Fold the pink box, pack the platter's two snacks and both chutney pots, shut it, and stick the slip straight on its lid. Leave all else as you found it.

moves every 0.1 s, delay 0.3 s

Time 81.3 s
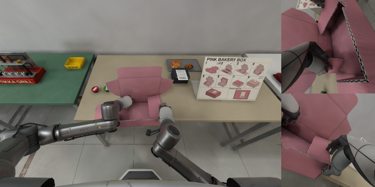C552 R531662333508593535509464593061t512514634i527594635m506587635r489545563e586644233 L474670358472582551414502449000t518456633i525442635m507444634r489453560e388618284 E500552

Rr500499503 Lt515465481i494517492
Rt500500499r500499503 Lt515466482i502514494
Rm500501500r500499503 Lt515466481m499517490
Ri499492500 Lt515466481i498516493
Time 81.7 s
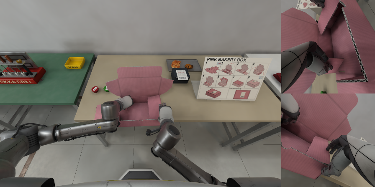C552 R531662333508593535509464593062t512513634i527593635m506589635r489545565e586644233 L474670358472582550414502449000t518456633i519443635m507444634r489453560e388618283 E500552

Rr500500502 Lt515466481
Lt515466481m500515491
Lt515466482
Rr500500501 Lt515466482i500516493
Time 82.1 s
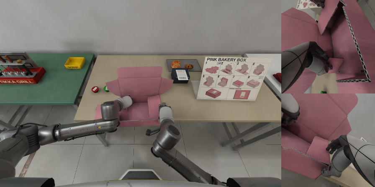C552 R531662333508593535509464593064t512512634i527593635m506589635r489544568e586644233 L474670358472582550414502449000t518456633i523442635m505444634r489453560e388618284 E500552

Rt500501500m501501500 Lt515467482m499517490
R501504498 Lt515467482
R501506498 Lt515467482
R501507497 Lt515467481m498518489
R502509497 Lt515467482
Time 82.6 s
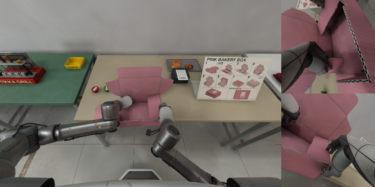C552 R531662333508593535509464593064t512511634i527593635m506589635r489544570e586644233 L474670358472582550414502449000t518455633i523442635m507443634r489453560e388617284 E500552

R502509498 Lt515467482
Rr500500501 Lt515467482
Lt515467482
Lt515467482
